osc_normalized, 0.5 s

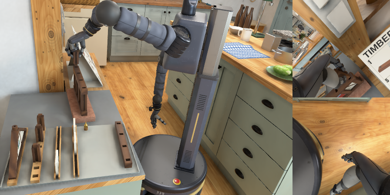R 121 -310 288, -65 17 -74, 69 -29 -67, 96, tips 15 -12 123, 21 106 124, 4 106 125, -13 107 122, -28 104 102. L 569 177 934, 2 3 -100, -92 -40 -3, 16, tips 14 -31 124, 23 -58 124, 7 -65 125, -10 -43 56, -22 -42 51. Base. Camera -10 1325 1413, 14 -87 -48, -97 -22 12

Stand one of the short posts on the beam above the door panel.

[0.000, 0.000, 0.000, 0.000, 0.000, 0.000, -1.00, 0.000, 0.000, 0.000, 0.000, 0.000, 0.000, 0.000, 0.000, 0.000, 0.000, 0.000, 0.000, 0.000, 0.000, 0.000, -0.005, -0.001, -0.067, 0.028, 0.007, -0.050, 0.98, 0.000, 0.025, 0.012, 0.003, -0.006, 0.001, -0.003, -0.013, 0.006, 0.000, 0.000, 0.000, 0.000, 0.000, 0.000, 0.000, 0.000, 0.000]
